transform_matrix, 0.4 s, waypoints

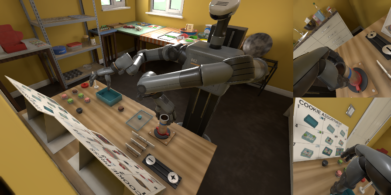R 536 -448 168, 31 -14 -94, 63 -71 31, 86, tips 16 -5 124, 28 97 125, 6 98 125, -13 40 67. L 456 -22 114, -1 -1 -100, 20 -98 1, 36, tips 17 -21 123, 26 -74 124, 6 -73 124, -13 -41 58. Base. Camera 893 229 647, -60 -51 -62, -66 75 2
right matrix: 0.710 0.632 0.311 0.536 0.691 -0.709 -0.137 -0.448 0.134 0.312 -0.941 0.168; gripper: 0.086; thumb: 0.016 -0.005 0.124; index: 0.028 0.097 0.125; middle: 0.006 0.098 0.125; ring: -0.013 0.040 0.067
left matrix: 0.980 0.200 -0.007 0.456 0.200 -0.980 -0.008 -0.022 -0.009 0.006 -1.000 0.114; gripper: 0.036; thumb: 0.017 -0.021 0.123; index: 0.026 -0.074 0.124; middle: 0.006 -0.073 0.124; ring: -0.013 -0.041 0.058
base: 0.000 0.000 0.000

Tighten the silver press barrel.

right matrix: 0.710 0.632 0.310 0.536 0.692 -0.709 -0.137 -0.448 0.133 0.312 -0.941 0.168; thumb: 0.017 -0.006 0.124; ring: -0.013 0.040 0.066
left matrix: 0.797 -0.604 -0.007 0.457 -0.604 -0.797 -0.002 -0.023 -0.004 0.006 -1.000 0.114; gripper: 0.022; thumb: 0.018 -0.039 0.119; index: 0.025 -0.063 0.122; middle: 0.006 -0.064 0.121; ring: -0.013 -0.042 0.057
